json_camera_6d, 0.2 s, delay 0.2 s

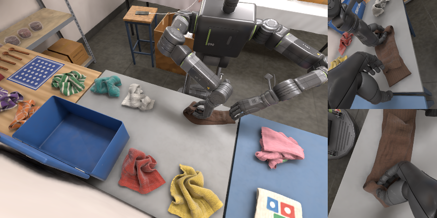R 172 -9 831, -65 -5 76, 50 73 47, 3, tips 15 39 123, 21 56 125, 5 58 125, -13 53 122, -28 54 110. L 381 21 775, 0 55 84, 100 -1 1, 55, tips 14 -12 125, 21 -82 125, 4 -82 126, -13 -82 122, -28 -85 109. Base. Camera 1514, 0 -54 -84
{"right": {"position": [0.172, -0.009, 0.831], "rotation": [0.574, -0.686, 0.447, 0.501, 0.726, 0.471], "gripper": 0.003, "thumb": [0.015, 0.039, 0.123], "index": [0.021, 0.056, 0.125], "middle": [0.005, 0.058, 0.125], "ring": [-0.013, 0.053, 0.122], "little": [-0.028, 0.054, 0.110]}, "left": {"position": [0.381, 0.021, 0.775], "rotation": [-0.015, -0.838, 0.546, 1.000, -0.014, 0.005], "gripper": 0.055, "thumb": [0.014, -0.012, 0.125], "index": [0.021, -0.082, 0.125], "middle": [0.004, -0.082, 0.126], "ring": [-0.013, -0.082, 0.122], "little": [-0.028, -0.085, 0.109]}, "base": [0.000, 0.000, 0.000]}

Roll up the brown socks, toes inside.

{"right": {"position": [0.173, -0.007, 0.831], "rotation": [0.574, -0.686, 0.447, 0.501, 0.726, 0.471], "gripper": 0.000, "thumb": [0.016, 0.048, 0.120], "index": [0.021, 0.049, 0.123], "middle": [0.004, 0.054, 0.124], "ring": [-0.013, 0.051, 0.122], "little": [-0.028, 0.054, 0.110]}, "left": {"position": [0.381, 0.021, 0.775], "rotation": [-0.015, -0.838, 0.546, 1.000, -0.015, 0.004], "gripper": 0.055, "thumb": [0.015, -0.011, 0.125], "index": [0.021, -0.082, 0.125], "middle": [0.004, -0.082, 0.126], "ring": [-0.012, -0.083, 0.122], "little": [-0.028, -0.085, 0.109]}, "base": [0.000, 0.000, 0.000]}
